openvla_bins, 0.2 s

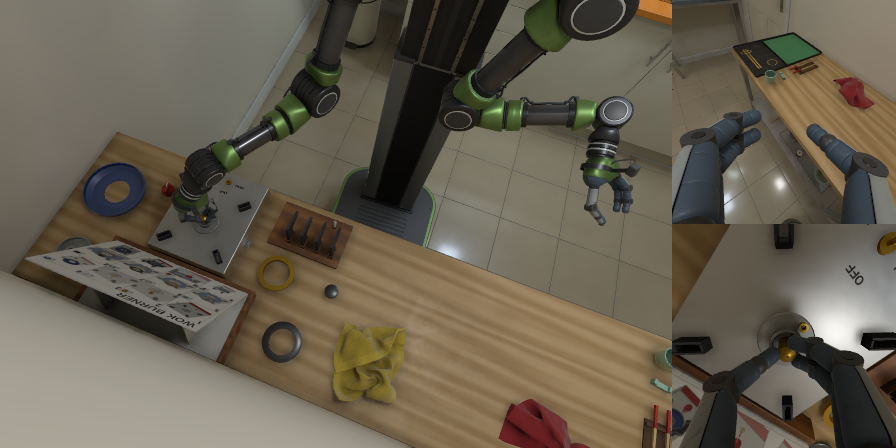R -391 -20 1180, -4 39 92, 89 -41 22, 9, tips 0 -13 145, 12 12 145, -12 15 146. L 678 -27 1000, 40 88 27, -86 46 -23, 50, tips 0 34 145, 12 -33 147, -12 -33 147. Base. Camera 1190, 4 -39 -92

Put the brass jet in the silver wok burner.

128 129 130 128 128 128 0 128 128 128 128 128 128 128 128 128 128 128 128 128 128 128 101 128 128 128 128 128 128 128 128 128 128 128 128
